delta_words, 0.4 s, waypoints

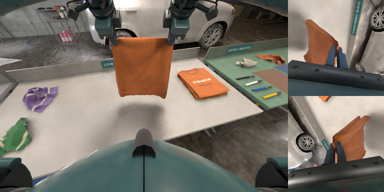R 107 153 444, 0 84 54, 0 54 -84, 7. L -120 154 447, 0 85 53, 0 -53 85, 7. Base. Head 0 48. Camera 1392, 0 74 67, 100 0 0

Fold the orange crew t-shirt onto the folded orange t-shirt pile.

R right 0 tipaway 0 close 3 L right 0 tipaway 0 close 3 B515435514 E499500
